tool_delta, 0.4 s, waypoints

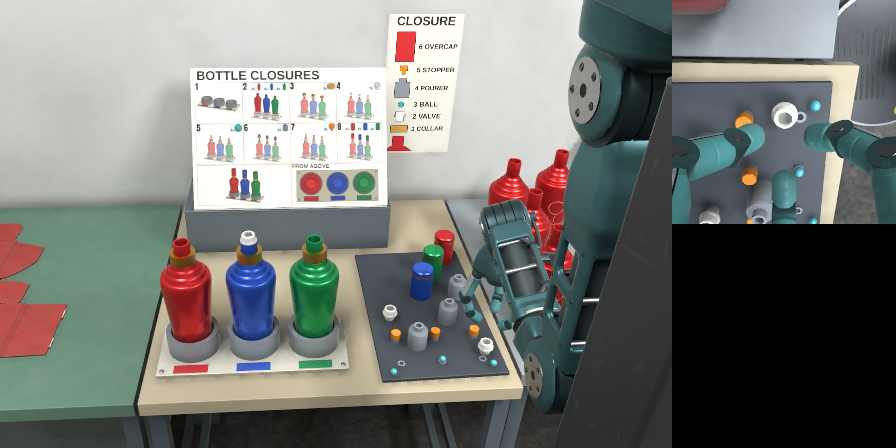R 293 740 868, 0 100 0, -42 0 -91, 34, tips 0 -25 153, 22 13 152, -22 13 152. Base. Camera 839, 1 54 84, 100 -2 0

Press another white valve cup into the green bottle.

R499500525500500500501i500500500m500500500 B500500500
